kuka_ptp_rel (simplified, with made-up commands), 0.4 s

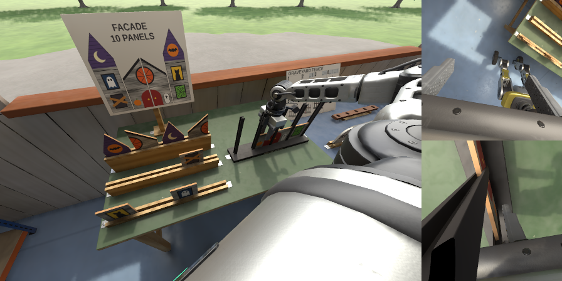R joints 77 92 -100 97 -92 67 -67, 321 -518 102, 0 0 -100, -95 32 0, 33. L joints 154 43 -127 72 -52 115 -157, 401 331 559, 0 0 -100, 0 -100 0, 110. Torso joints 478. Base. Head -37 47. Camera 104 -48 551, 55 -41 -73, -60 -80 0

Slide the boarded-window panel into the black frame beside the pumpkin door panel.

R: PTP_REL {A1 1.57, A2 1.52, A3 2.68, A4 1.46, A5 0.30, A6 4.23, A7 -0.20}
L: PTP_REL {A1 0.03, A2 0.05, A3 -0.01, A4 0.05, A5 -0.01, A6 -0.01, A7 0.01}
